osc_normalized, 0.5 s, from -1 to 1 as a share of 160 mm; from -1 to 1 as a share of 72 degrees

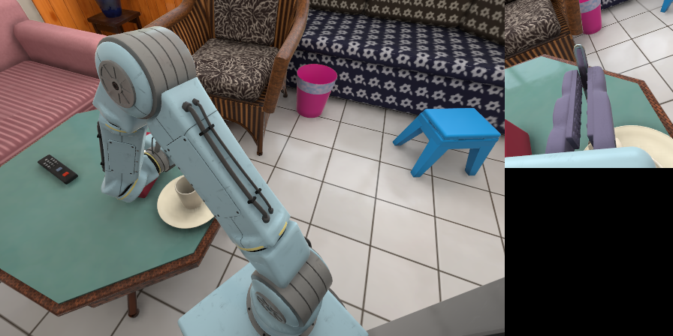R 506 -29 688, 28 -95 -11, -96 -28 -2, 6. Base. Camera 1 137 1160, 51 -40 -76, -62 -78 0

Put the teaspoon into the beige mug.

[-0.279, 0.204, -0.178, -0.143, -0.023, -0.093, 0.99, 0.000, 0.000, 0.000]
